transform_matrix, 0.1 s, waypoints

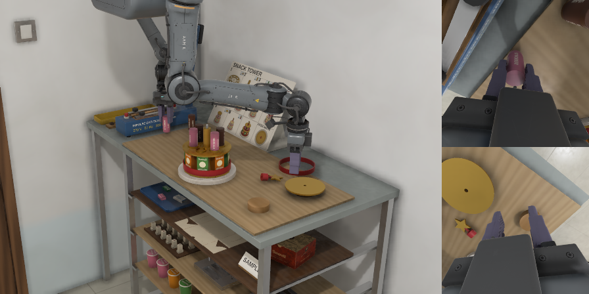R 332 -398 156, 0 0 -100, -73 -68 0, 42. L 324 407 75, 1 0 -100, 50 -87 1, 29. Base. Camera -849 -1689 935, 53 76 -38, 82 -57 1
right matrix: 0.679 -0.735 -0.001 0.332 -0.735 -0.679 0.001 -0.398 -0.002 0.000 -1.000 0.156; gripper: 0.042
left matrix: 0.868 0.496 0.007 0.324 0.496 -0.868 -0.004 0.407 0.004 0.006 -1.000 0.075; gripper: 0.029
base: 0.000 0.000 0.000

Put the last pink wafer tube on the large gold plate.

right matrix: 0.679 -0.735 -0.001 0.333 -0.735 -0.679 0.001 -0.398 -0.002 0.000 -1.000 0.156
left matrix: 0.978 0.210 0.006 0.317 0.210 -0.978 -0.006 0.327 0.005 0.007 -1.000 0.126; gripper: 0.027
